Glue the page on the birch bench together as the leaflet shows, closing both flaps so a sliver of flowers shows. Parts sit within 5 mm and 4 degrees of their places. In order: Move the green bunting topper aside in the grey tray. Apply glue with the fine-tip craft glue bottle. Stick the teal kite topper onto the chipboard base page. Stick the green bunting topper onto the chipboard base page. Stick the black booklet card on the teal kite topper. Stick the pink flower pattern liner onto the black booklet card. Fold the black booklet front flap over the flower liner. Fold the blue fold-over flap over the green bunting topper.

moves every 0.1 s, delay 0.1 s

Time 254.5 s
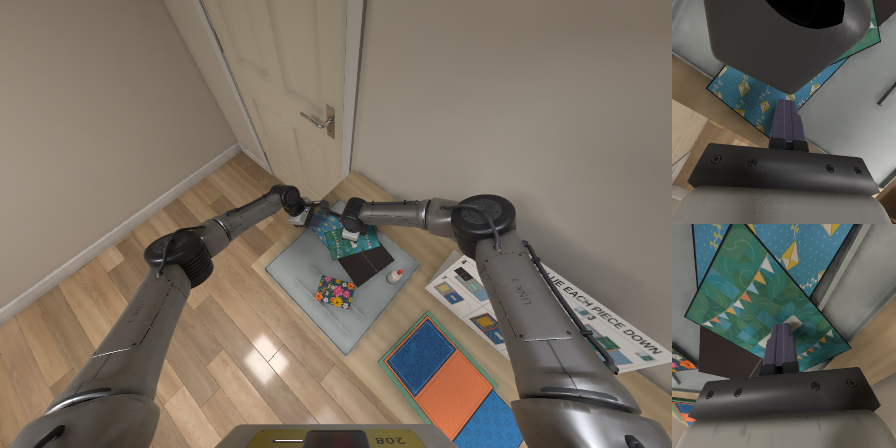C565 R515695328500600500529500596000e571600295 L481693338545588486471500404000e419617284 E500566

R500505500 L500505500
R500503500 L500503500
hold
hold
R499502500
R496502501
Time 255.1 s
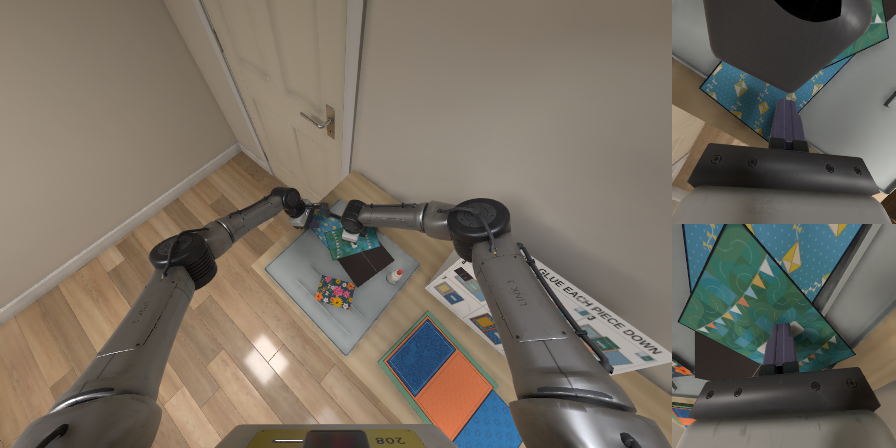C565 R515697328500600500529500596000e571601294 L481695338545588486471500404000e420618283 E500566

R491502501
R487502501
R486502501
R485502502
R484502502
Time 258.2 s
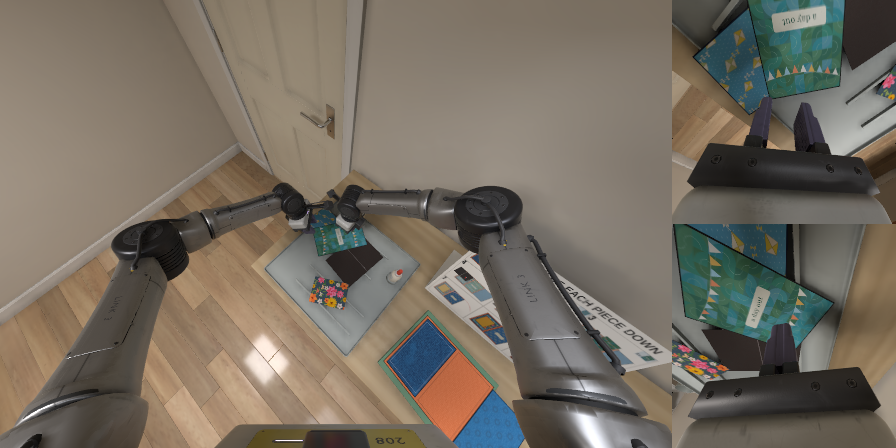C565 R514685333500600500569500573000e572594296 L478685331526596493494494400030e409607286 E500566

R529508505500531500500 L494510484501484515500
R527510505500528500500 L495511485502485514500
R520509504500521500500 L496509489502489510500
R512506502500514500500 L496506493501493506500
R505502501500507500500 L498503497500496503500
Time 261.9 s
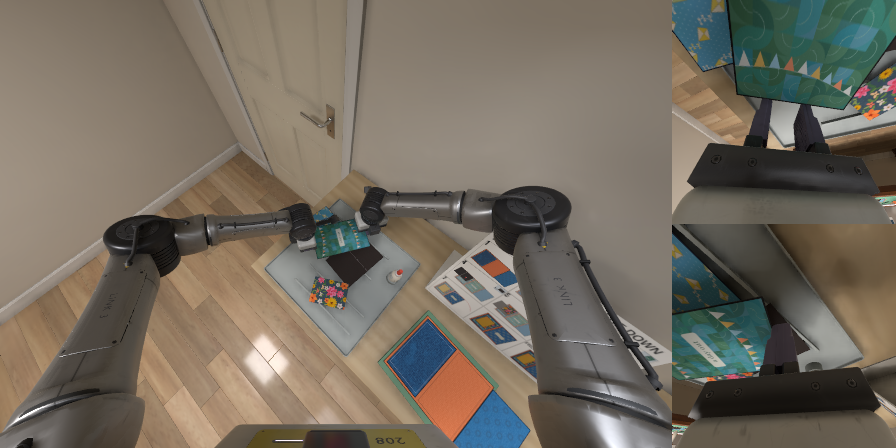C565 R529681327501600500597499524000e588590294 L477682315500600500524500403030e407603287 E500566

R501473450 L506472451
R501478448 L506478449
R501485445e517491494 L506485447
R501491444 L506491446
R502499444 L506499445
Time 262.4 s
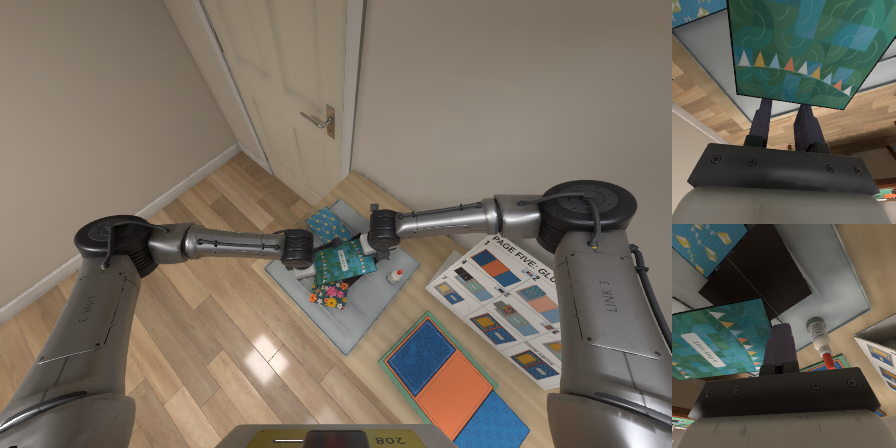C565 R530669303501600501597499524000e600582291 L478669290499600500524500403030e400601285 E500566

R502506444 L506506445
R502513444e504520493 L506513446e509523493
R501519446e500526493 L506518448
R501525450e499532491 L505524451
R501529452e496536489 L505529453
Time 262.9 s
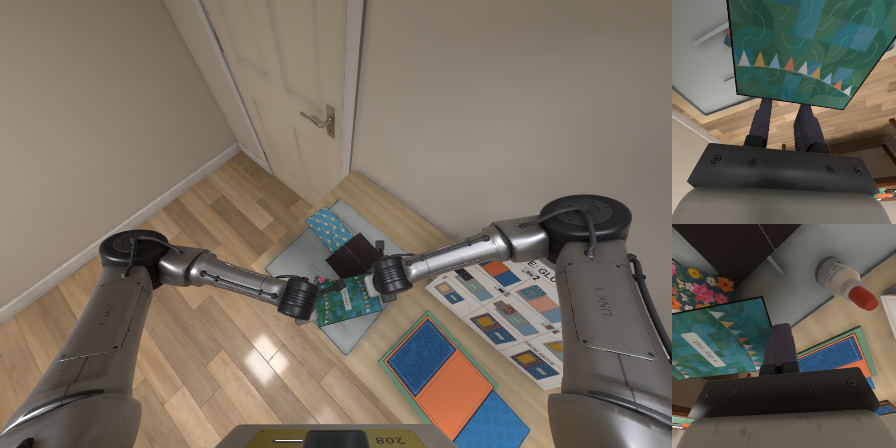C565 R532673275501600500597499524000e603589287 L480673263500600500524500403030e403611281 E500566

R501532455e500542483 L505532457
R500531461e503544477 L505531462
R500524471 L504524473
R499516481 L504516483
R498507492 L503507493
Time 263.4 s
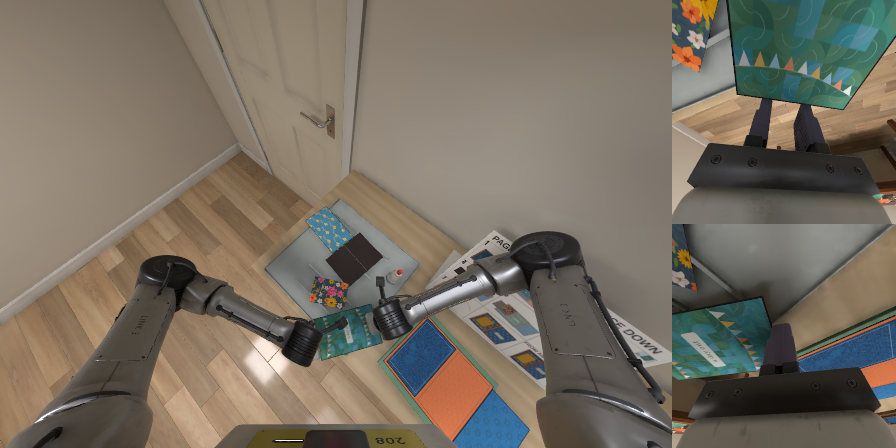C565 R533688255501600500597499524000e604609279 L482688242500600499524499403030e408626273 E500566

hold
hold
L502500501
R498500499
R498503499 L502503501
R498507500 L502506501
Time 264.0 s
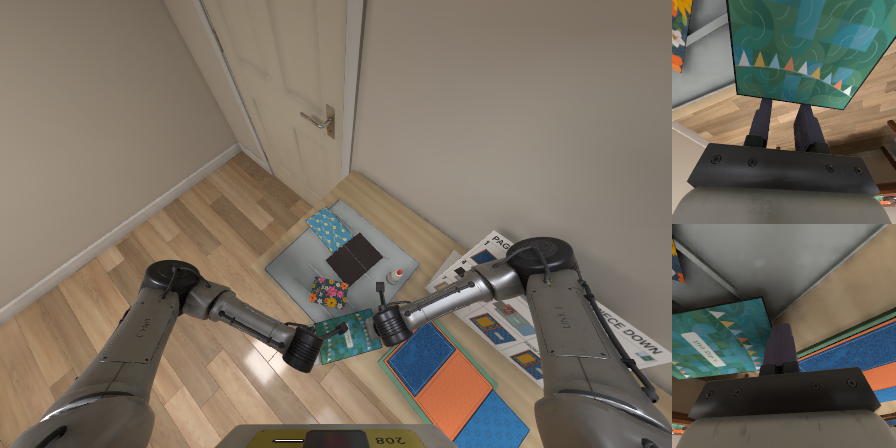C565 R534690253501600500597499524000e603611278 L482691240500600499524500403030e408628271 E500566

R498511500 L502510501
R498513500 L502513501
R498512499 L503512501
R498508499 L503508500
R498505499 L502505500
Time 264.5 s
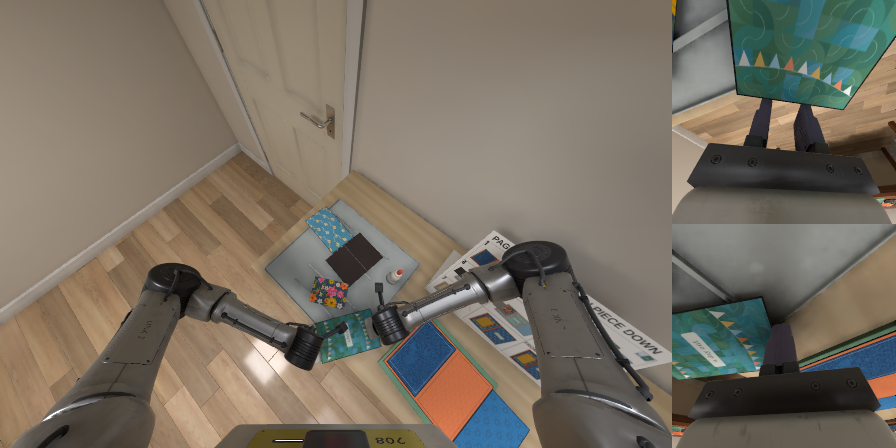C565 R534696253501600500597499524000e603613276 L482696240500600499524499403030e408629270 E500566

R497503500
R498501500 L501501501
R499500500 L501500501
R501499500 L499500500
R502499500e506502495 L498500499
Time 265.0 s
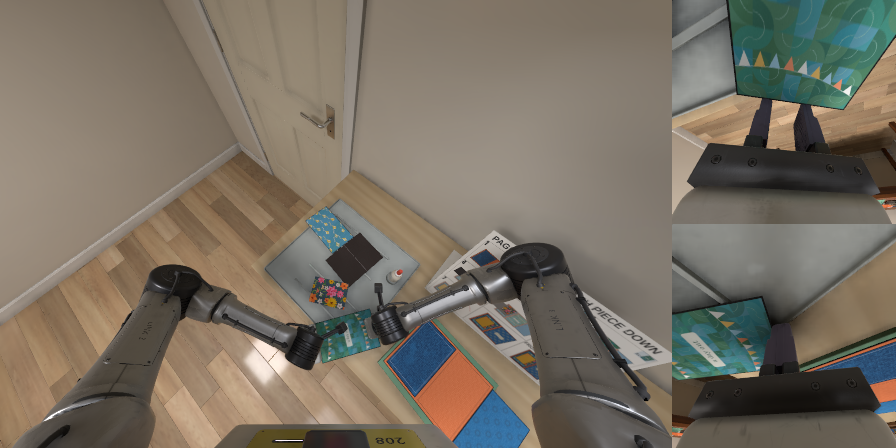C565 R534697253500600500597500524000e603614276 L482697240500600499524500403030e408630269 E500566

R503500501e508504492 L497500499
Re507504493
L499499500
hold
R501500500 L499500500
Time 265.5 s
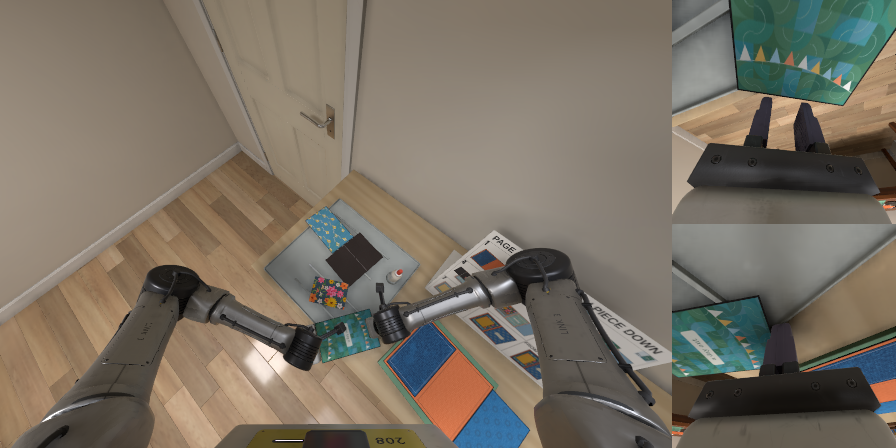C565 R534697253500600500597500524000e605615273 L481697240500600500524499403030e407629269 E500566

hold
R500499500 L500499500
R500494500 L500495500
R499489501500501500500 L499489501
R498481505500504500500 L496480504500499500500
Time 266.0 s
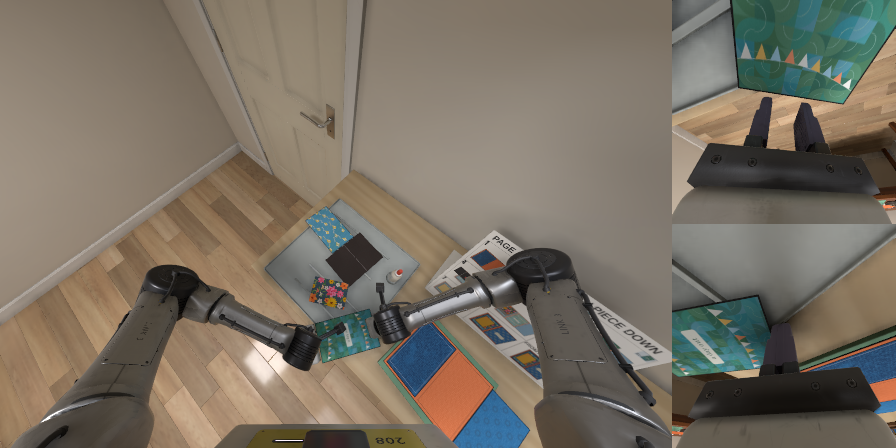C565 R535696253500600500597500524000e606615274 L481696240500600500524500403030e407629269 E500566

R495477511500509500500 L490473509500497501500e489484508
R490478521500517500500 L482472517500494501500e479478507
R487483529500525500500 L476475524500491500500e469474503
R484489534500529500500 L470479528500489500500e463472498
R483493535500531500500 L468481529500488500500e462470495
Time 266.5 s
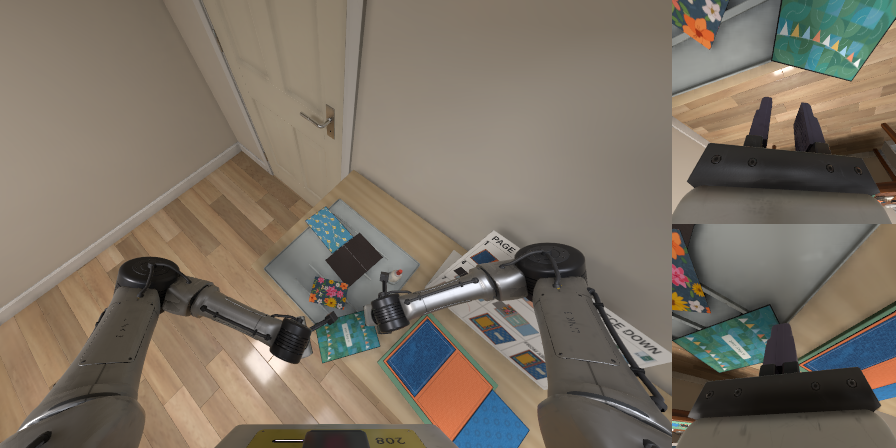C565 R531686261500600500600500501000e606611275 L474684246500600500532500405030e398621271 E500566

R483496537500532500500 L468484530500488500500
R483498537501532500500 L468487530500489500500
R483501537501532500500e485507504 L468491529500489500500
R483504536500532500500e482508505 L468493530500488500500
R483507537500532500500e481509504 L468496530500488500500
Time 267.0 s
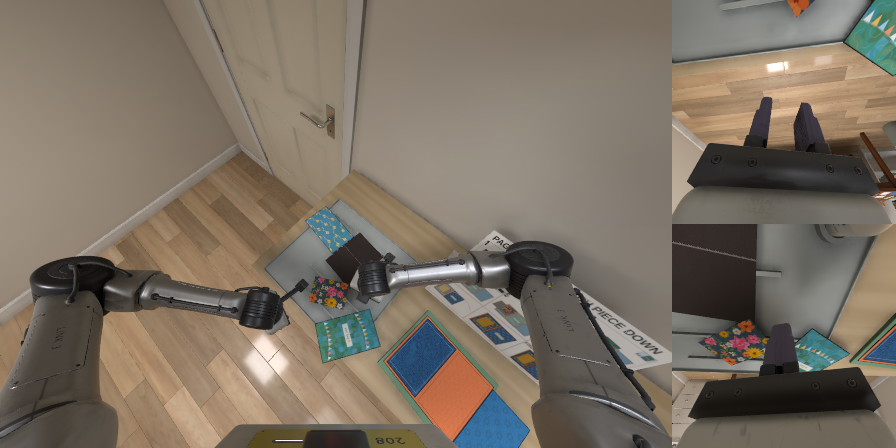C565 R523684280500600500584500446000e601614277 L458676262500600500551499414030e380605267 E500566

R483509537501531500500e480511503 L468498531500489500500
R484511535501530500500e478512502 L469500529500489500500
R485512533500529500500e478512502 L471502527500489500500
R489510525500522500500 L478503520501492500500
R493508516501514500500 L486502513501495501500
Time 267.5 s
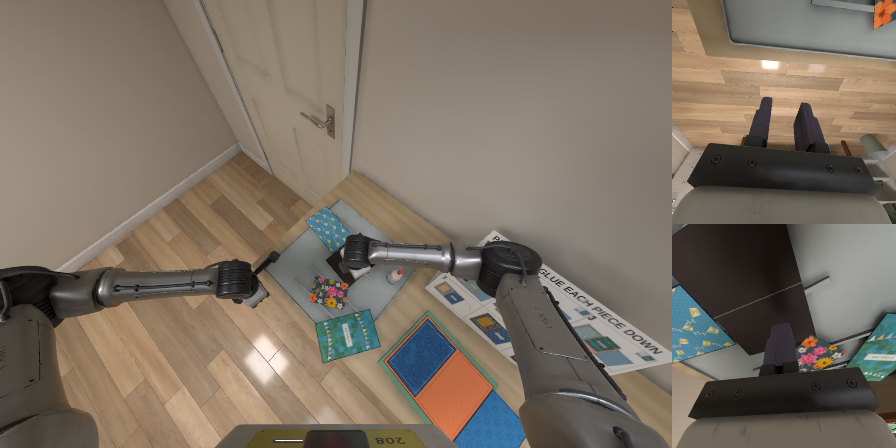C565 R514689298500600500543500410000e590619279 L442675277501600499567499426030e369596260 E500566

R497504507501507500500 L494501506
L498501502500499500500
hold
R500500500
hold
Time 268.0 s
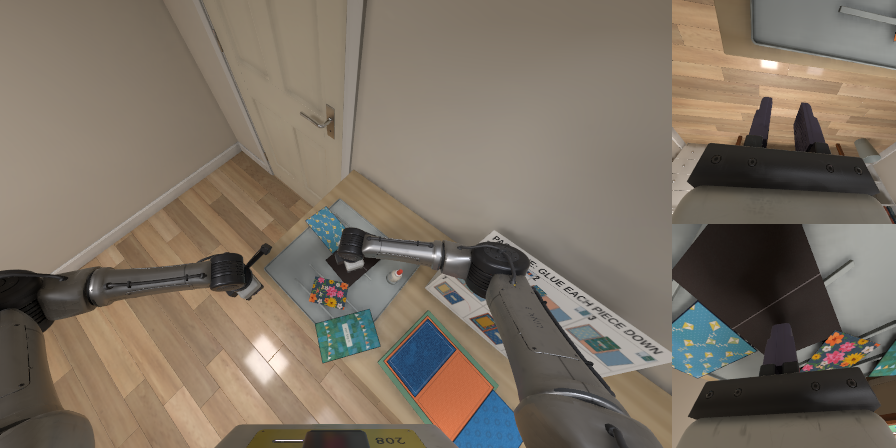C565 R512691303500600500530500405000e587621279 L438676280500600500571500429030e367594258 E500566

R500503500
R500507500
R500512500
R500514500
R500512500
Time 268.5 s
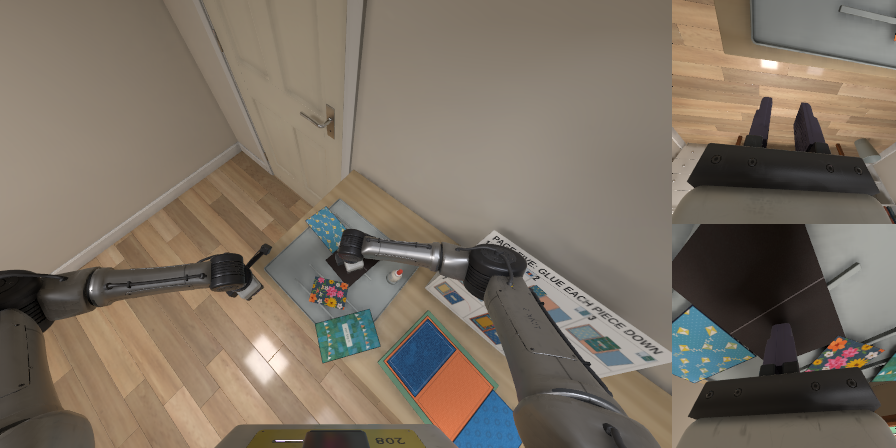C565 R512694303500600500530500405000e586622278 L438676280500600500571500429030e367595258 E500566

R500509500
R500505500
R500503500
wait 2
R502503499
R504503499
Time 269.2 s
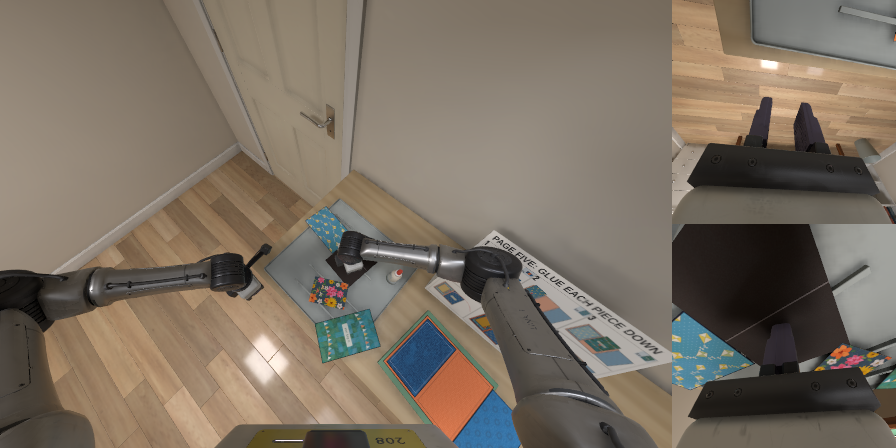C565 R512697303500600500530500405000e585624277 L438676280500600500571500429030e367595258 E500566

R508503498
R512503497
R515503496
R515503495e512496498
R515503496
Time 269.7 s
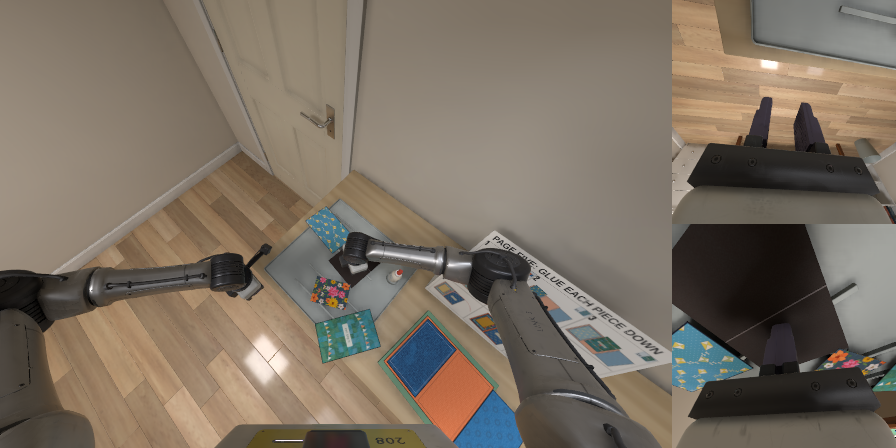C565 R516697302500600500530500405000e588624276 L438676280500600500571500429030e367595258 E500566

R516503496
R515503496
R514503496
R511503497
R507503498
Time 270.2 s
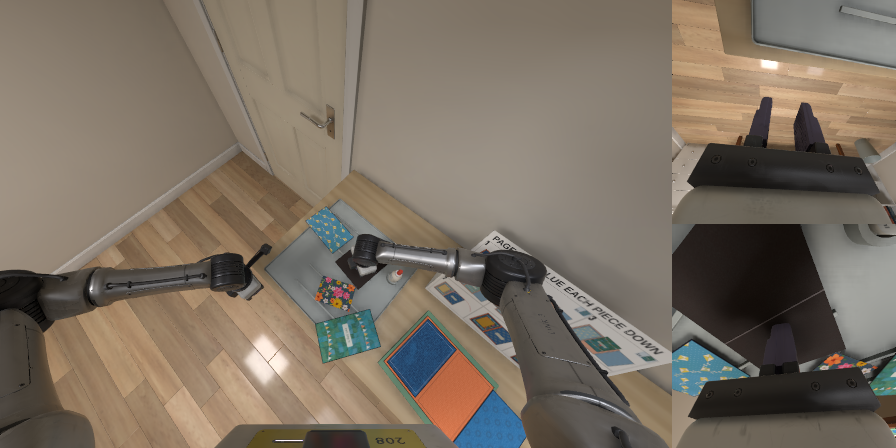C565 R523697301499600500530500405000e594622275 L438676280500600500571500429030e367595258 E500566

R504503498
R503502498
R502498498
R502492499
R500481500
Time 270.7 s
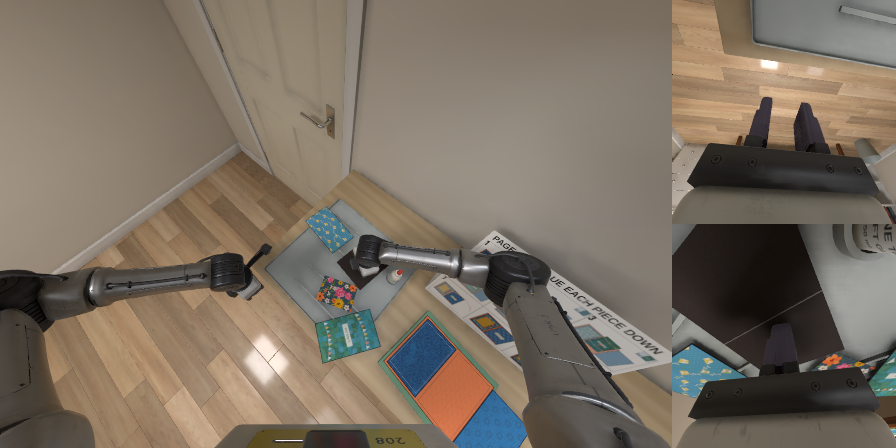C565 R524697300500600500530500405000e596622274 L438676280500600500571500429030e367595258 E500566

R500474501
R499477501
R500485500e503491505 L500500500
R500493500
hold
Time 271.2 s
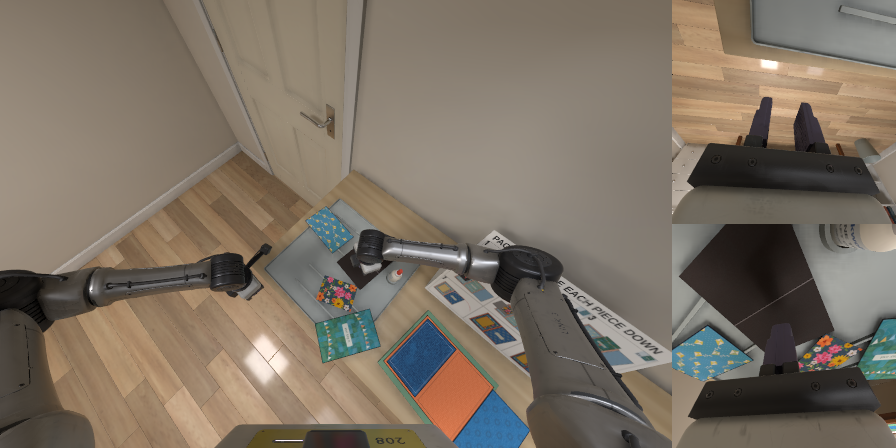C565 R524687300500600500530500405000e599618276 L438676280500600500571500429030e367595258 E500566

hold
hold
R502493499500495501540 L506495501499497498532
R505483497501490502500 L513488503498492495500
R511469496502482504500 L524477505497485491500
R514458494502475505500 L532470506496479488500
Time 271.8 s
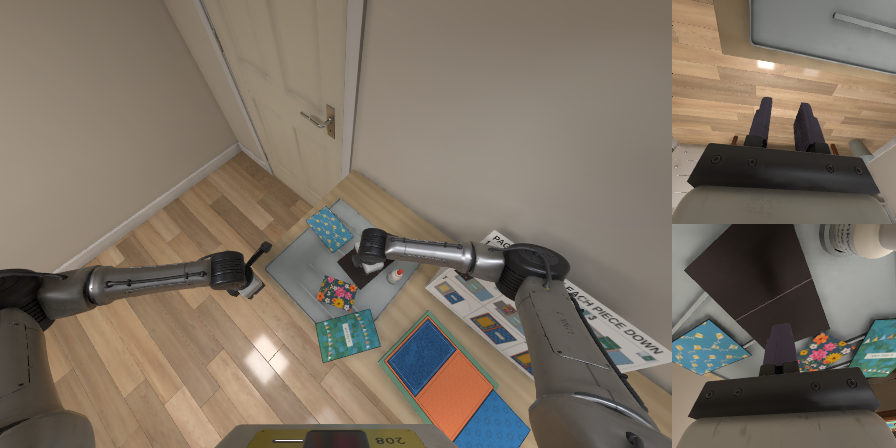C565 R525684300499600501537501407000e601615276 L440674281503600499574497433030e368594258 E500566

R516453492503471506500 L538466507494475486500
R516454492504469506500e531466496 L540468507493474485500e506498509
R516459492504469506500 L541472507492474484500e508501510
R516463493505469506500 L541477508490475484500e511505511
R515468492506469506500 L542482507488475485500
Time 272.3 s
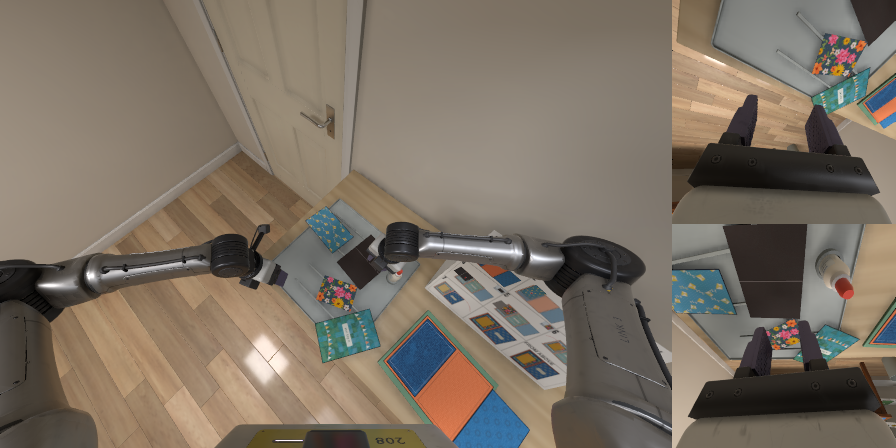C565 R533661296487599504576512437040e616600274 L459658284529596495591471471062e370594262 E500566

R515471492507469505500 L542485506487476485500
R514476493507469505500 L543489505486476485500
R513480494508470505500 L542493505485477486500
R513485495509470505500 L543497505483478486500
R513488495510470505500 L544501505482479486500
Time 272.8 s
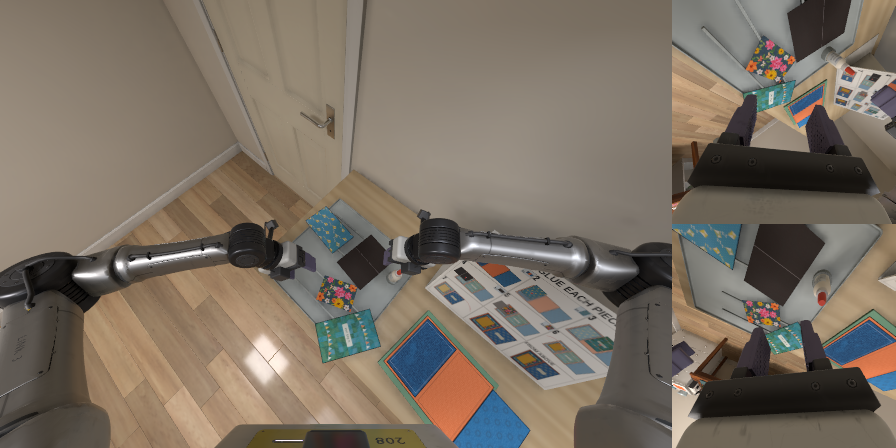C565 R540647292475597506596525489040e629589266 L481651287555583492582447521062e378601268 E500566

R512493495511470505500e517487481 L544505505481480486500e524526506
R511496495511470505500 L544509504479481486500e526528504
R511500496512471504500 L544514503479482486500e528531501
R510505496513471504500 L545518502478483487500
R510509496514471504500 L546522501477485487500
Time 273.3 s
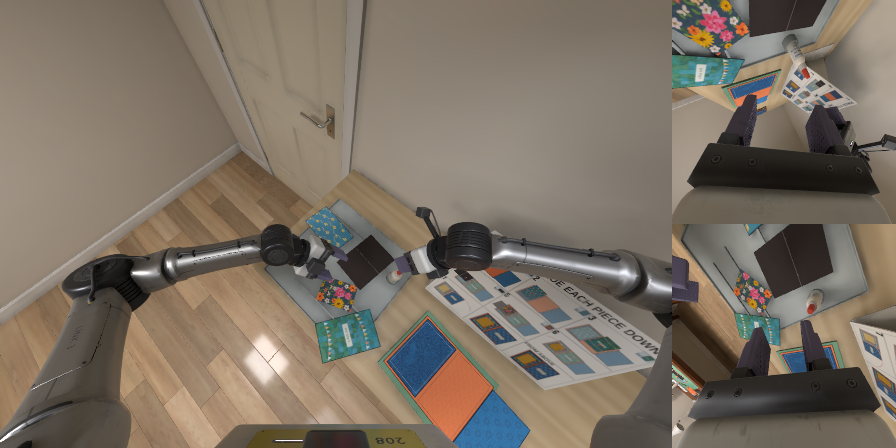C565 R547643290463593509585529544040e638583256 L504654290577563489553446566062e391615270 E500566

R510513498515471504500 L546526502476486487500
R510518499515472504500 L546531501475487487500
R509522499516472504500 L545535500474488487500
R509526498516474504500 L544539499475490487500
R508527499516476503500 L541540499476492488500
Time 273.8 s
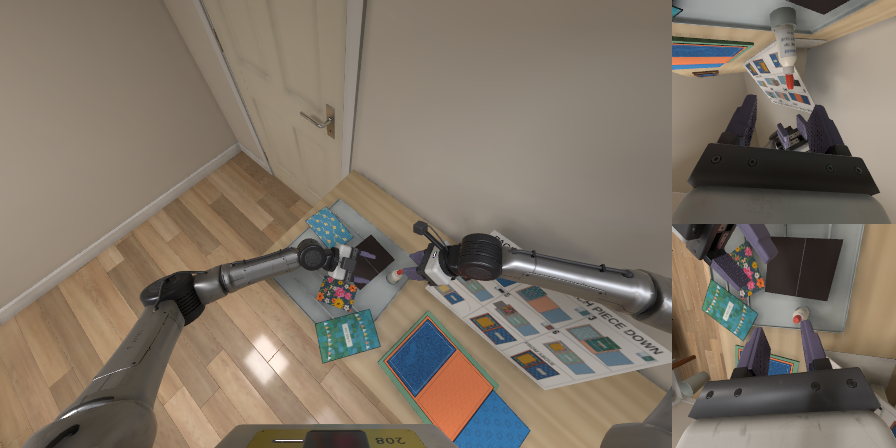C565 R552651288452587511549516586040e642584248 L528667291592538487524475594062e412636264 E500566

R507522499512481502500 L532532499482494491500
R504514500508487502500 L521521499489496495500
R501506501504494501500 L509510500495498498500
L502504501
hold
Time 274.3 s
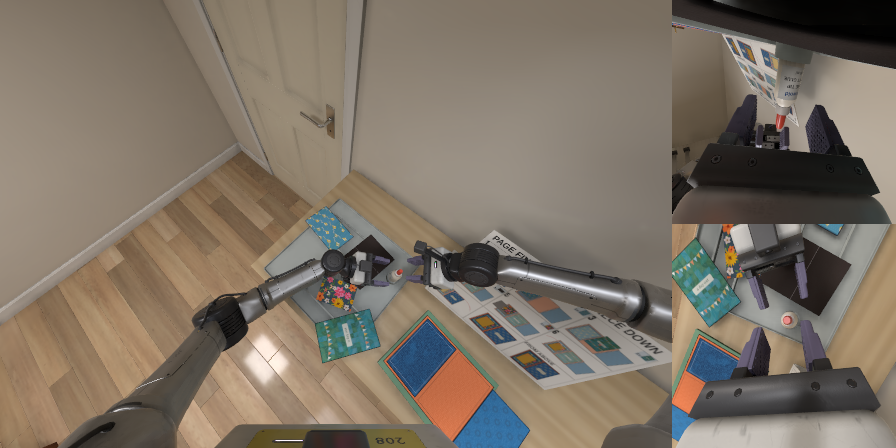C565 R554660288445583512521500598040e643586245 L542681290597521488513500599062e431648253 E500566

hold
R499502500 L503501499
R497505501 L505503499
R494509502e495503509 L510506499
R492512502 L513509499
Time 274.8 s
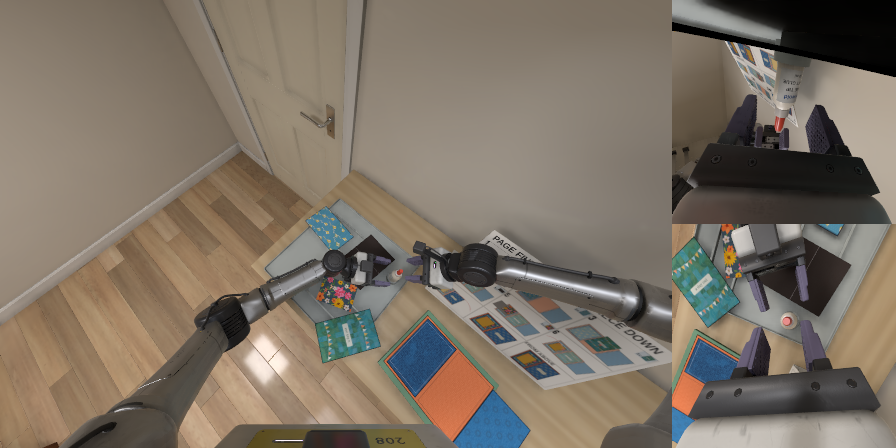C565 R554661288445583512521500598040e642587246 L543681290597521488513500599062e433649253 E500566

R491514502 L517509498
R491515502 L517510498
R491515502 L516510498
R492514503 L515509499
R493511502 L512507499
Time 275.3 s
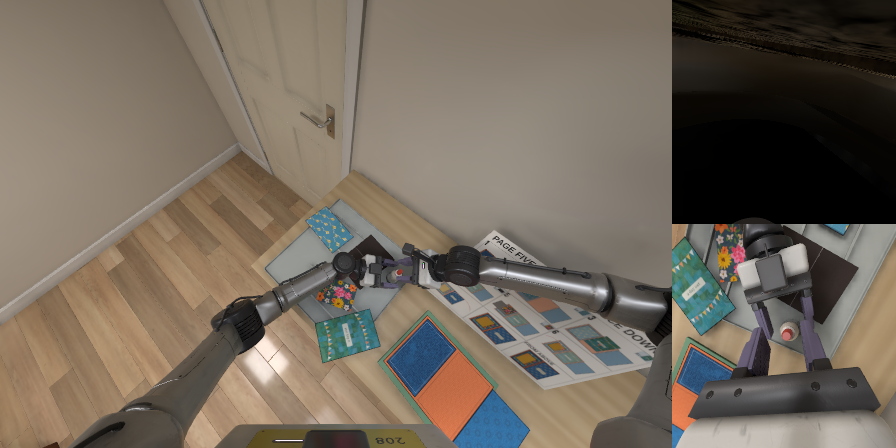C565 R549669289445583512521500598040e638591251 L551687289597521487513500599062e442650252 E500566

R496506501 L508505499
R498503500
R499501500
L500500500
R500500500500500500470 L500500500500500500460
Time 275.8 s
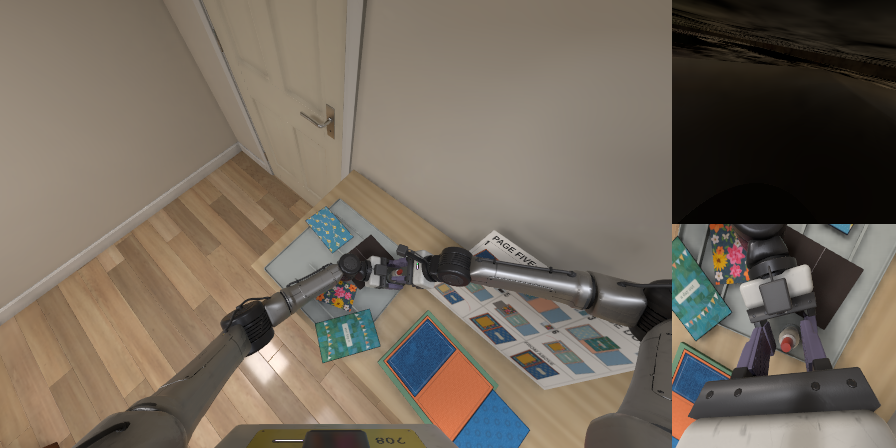C565 R547672290445583512521500598040e636594253 L555689289597521488513500599062e447650251 E500566

L500500500500500500460
L500500500500500500460
hold
L500500500500500500460
L500500500500500500460
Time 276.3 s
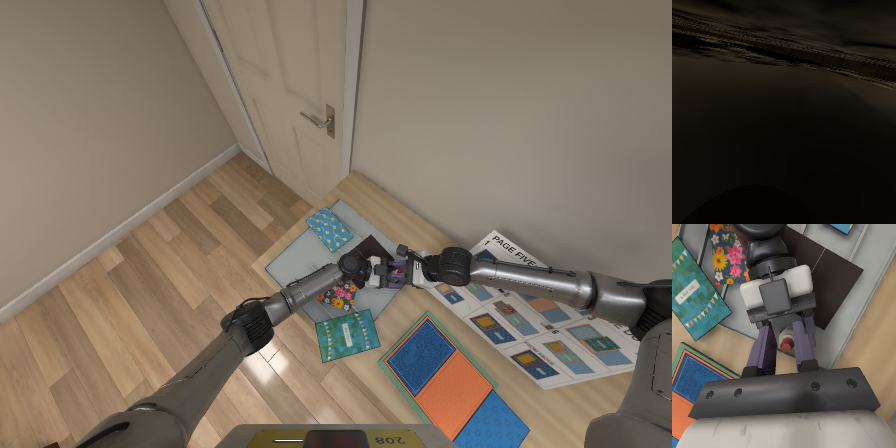C565 R547672290445583512521500598020e637594253 L555689289597521488513500599051e447650251 E500566

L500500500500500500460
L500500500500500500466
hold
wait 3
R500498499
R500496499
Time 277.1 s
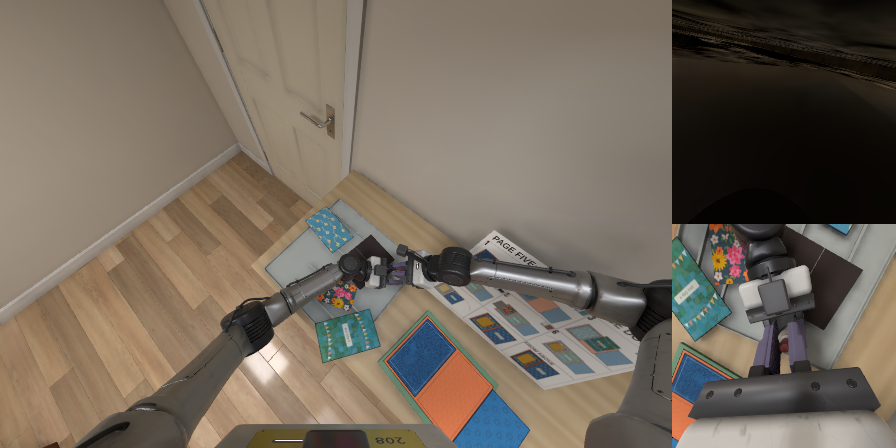C565 R547672290445583512521500598014e637594253 L555689289597521488513500599031e447650251 E500566

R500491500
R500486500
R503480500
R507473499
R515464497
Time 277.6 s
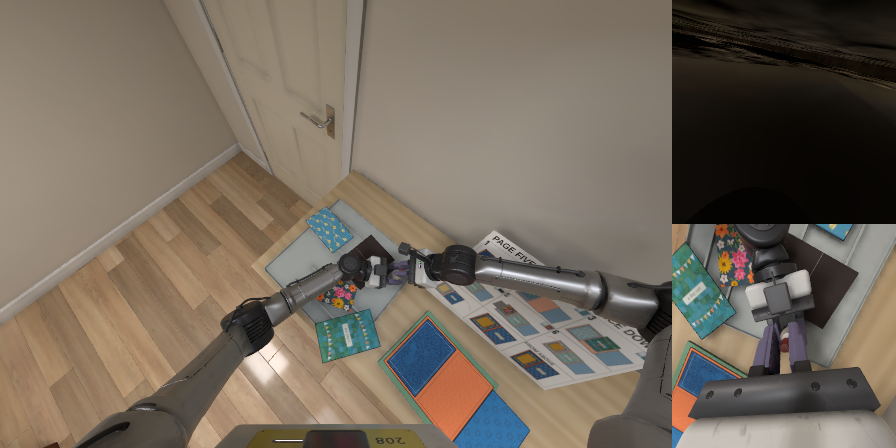C565 R548667290445583512521500598014e638591252 L555689289597521488513500599031e447650251 E500566

R523458495
R527456494
R526458495
R520468496
R513479497
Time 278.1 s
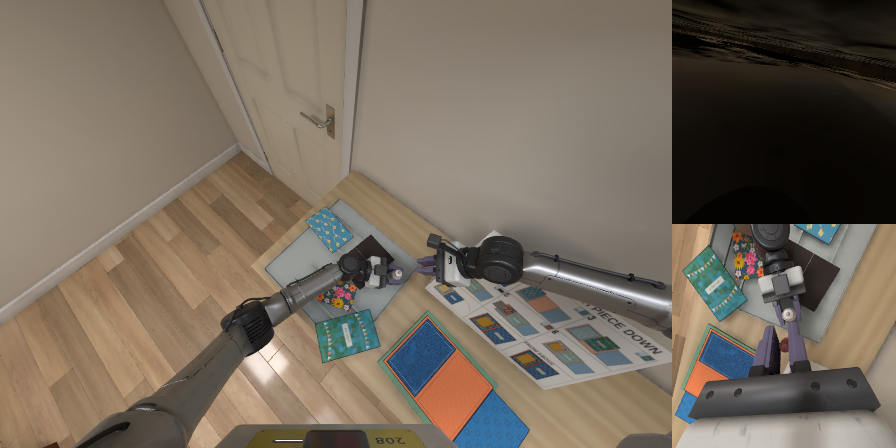C565 R559646287446583512521500598014e647579239 L555689289597521488513500599031e447650251 E500566

R506491499
R501497500
hold
hold
R500500500 L500497500
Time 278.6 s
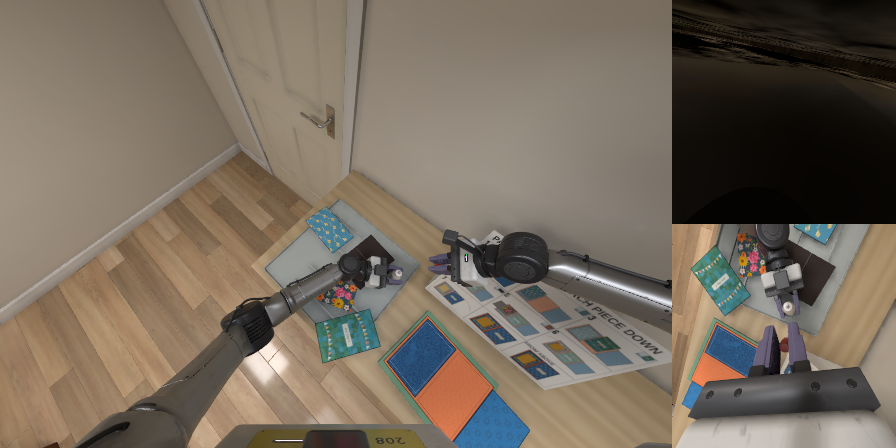C565 R562640287445583512521500598014e649576234 L555689289597521488513500599031e447650251 E500566

L500493500
L500487500
L500482500
L500475500e486494512
L500472501e484492515
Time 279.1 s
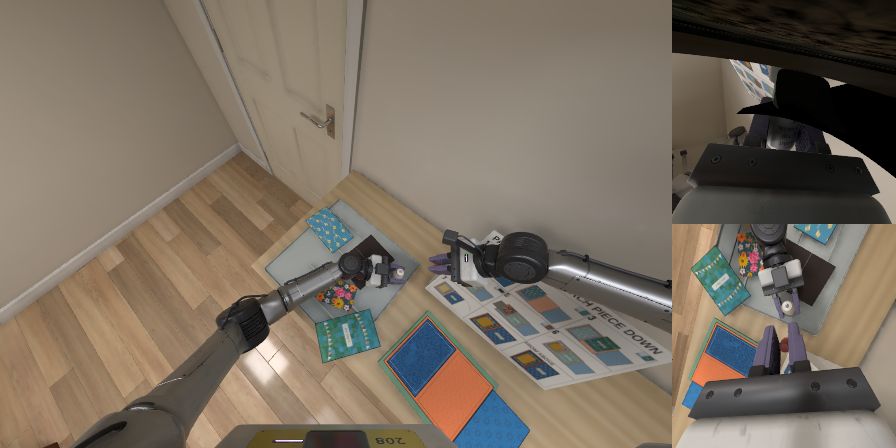C565 R562640287445583512521500598014e649576234 L555683289597521488513500599031e444649253 E500566

L500476501e488492513
L500483500
L500491499
hold
hold
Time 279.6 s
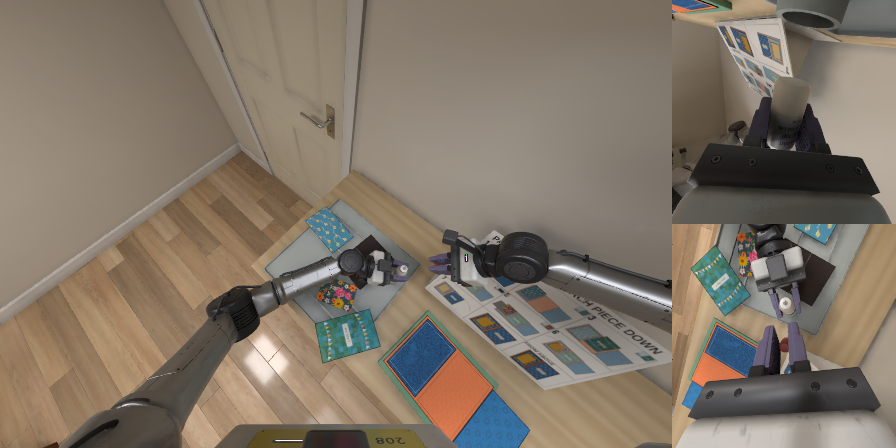C565 R562640287445583512521500598014e649576234 L555674289597521488513500599031e439646258 E500566

hold
B498497496
B491490485
B482481469
B473470453
B467460441
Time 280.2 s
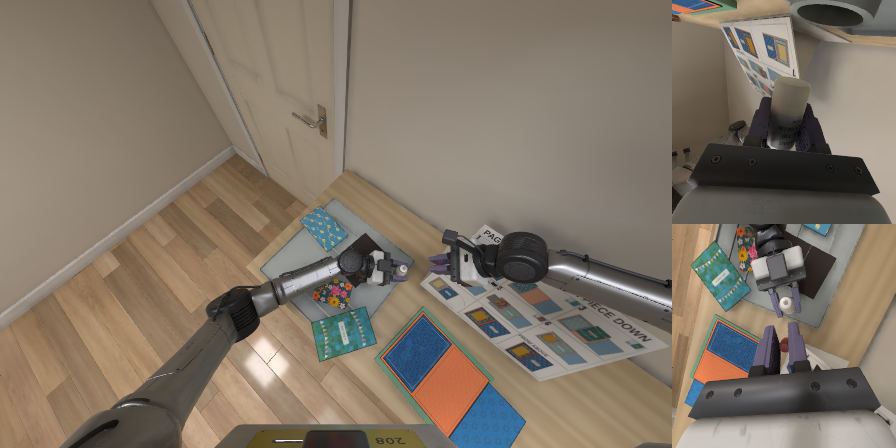C565 R562640287445583512521500598014e649576234 L554674289597521488513500599031e439646258 E500566

B464453432
B464449428
B467447428
B472449433
B478455442
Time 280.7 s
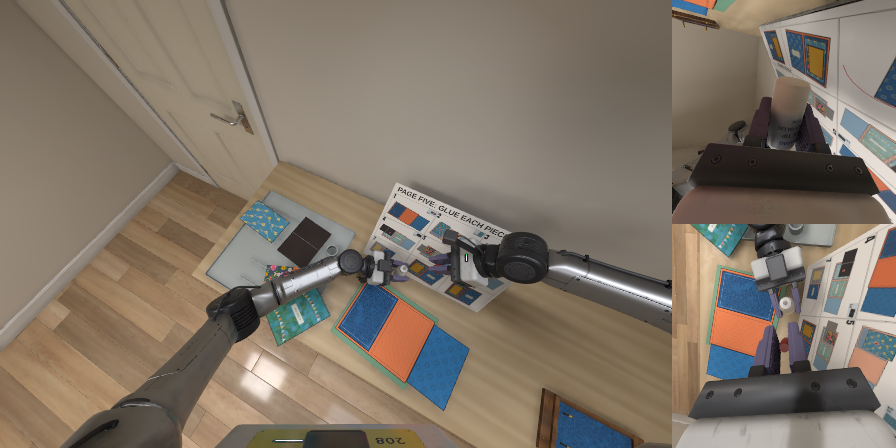C565 R562640287445583512521500598014e649576234 L555674289597521488513500599031e439646258 E500566

B484464454
B491476470
B497489486
hold
hold
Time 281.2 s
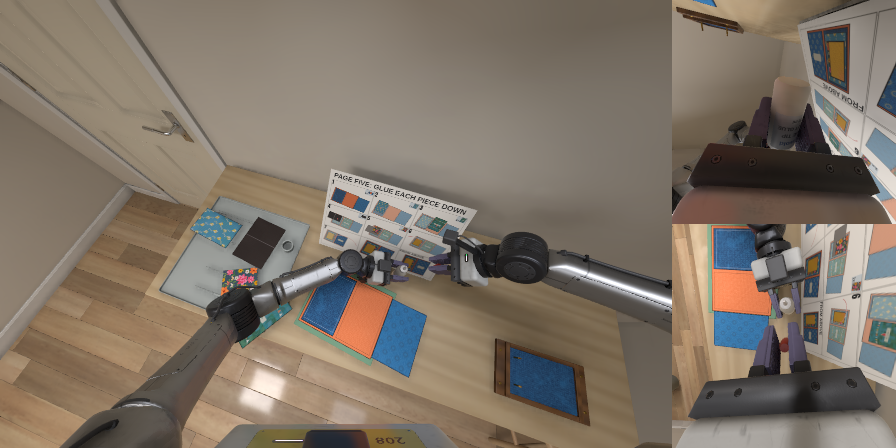C565 R563640287446583512521500598014e648576234 L555674289597521488513500599031e438646258 E500566

hold
hold
hold
hold
hold
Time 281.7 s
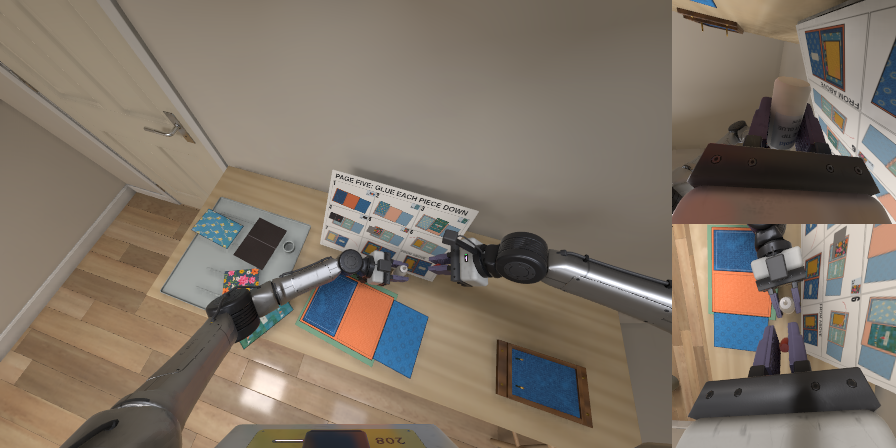C565 R562640287445583512521500598014e649576234 L555674289597521488513500599031e439646258 E500566

L498493501504500501500
L495485502509500502500
L489473505516499504500
L486464506522499506500
L485462506524499506500
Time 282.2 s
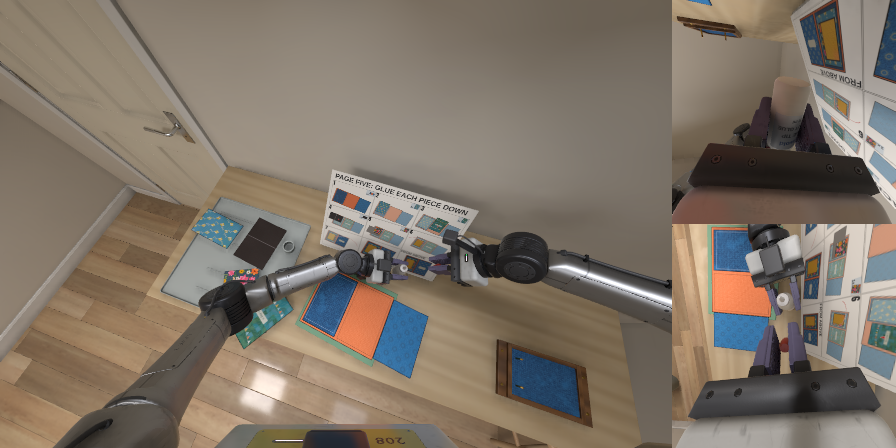C565 R562640287445583512521500598014e649576234 L553668290596525491512488599031e433642263 E500566

L486466504522500505500e479474522
L487470502520501505500e484498498
L486472503523501507500e487506491
L483473507527500510500e487501496
L481475509528501511500
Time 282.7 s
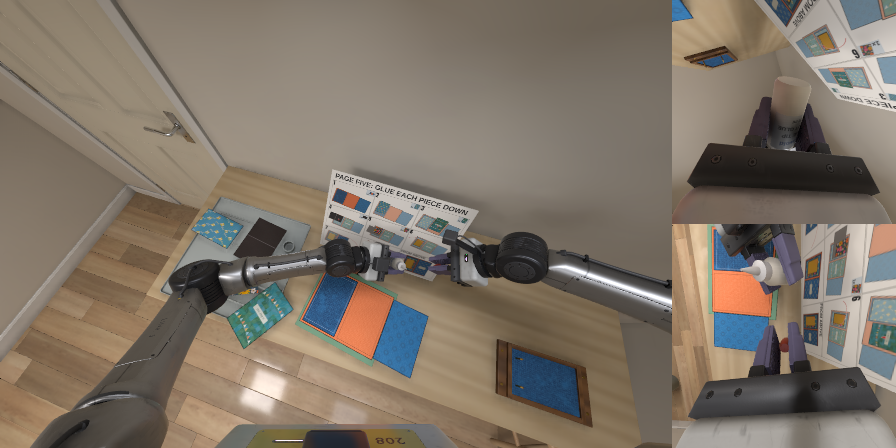C565 R562640287445583512521500598014e649576234 L545651292593537504516451586031e422632272 E500566

L481479508528502512500
L482484507527504513500
L482489507527504514500
L481494507526505515500
L480499506525505516500e489482511
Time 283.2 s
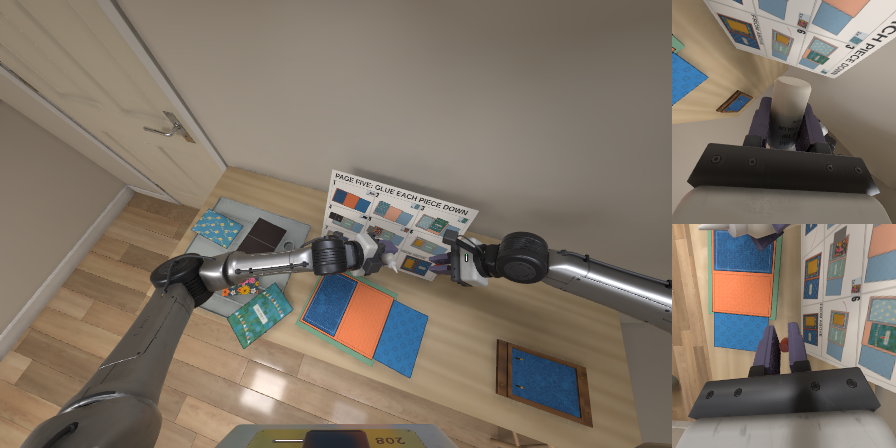C565 R562640287445583512521500598014e649576234 L535641296584550522533421551031e416627275 E500566

L481503506524506516500e490481511
L481507506524507517500e491483509
L480513506523507519500e493485508
L480517506522507520500e494487507
L481522507521508520500e496489506
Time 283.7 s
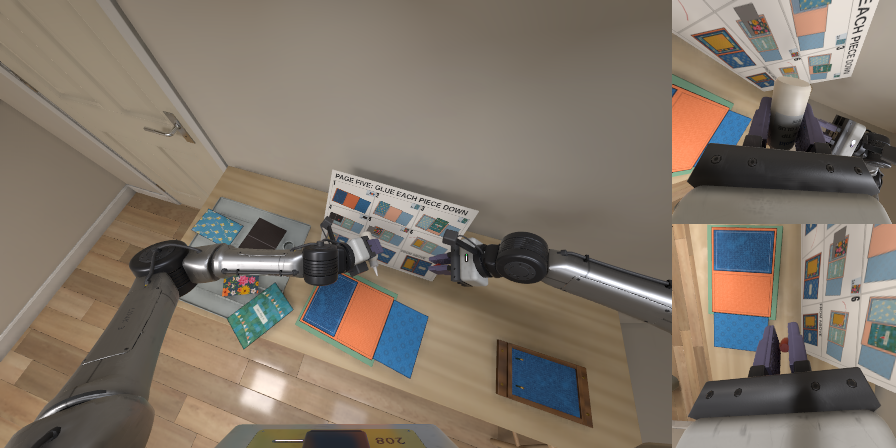C565 R562640287445583512521500598014e649576234 L525643299570560538561422510031e411618280 E500566

L481526507520508521500e497491504
L480532506519508522500e499494503
L480536505518509522500e501496503
L480542506517509523500e504500502
L480546506516509524500e507503501
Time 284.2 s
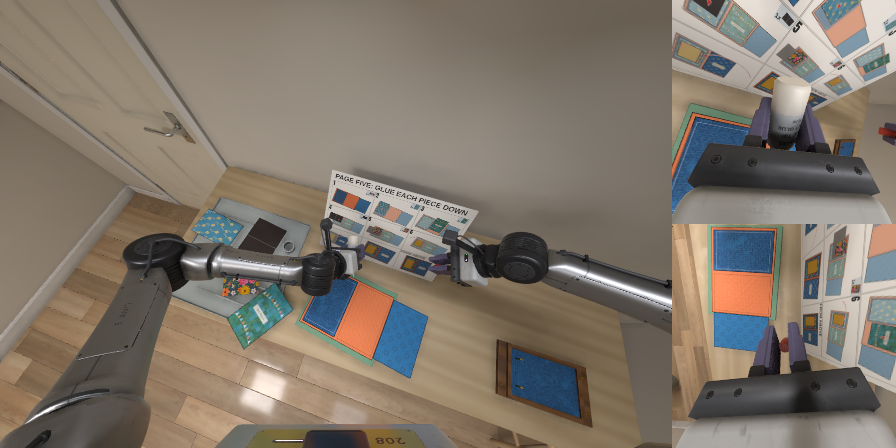C565 R562640287445583512521500598014e649576234 L515658302553567552584453475031e409614282 E500566

L481549505515509523500e510506500
L482547504513509521500e511507500
L487535503509506516500
L492522502505504511500
L496510501
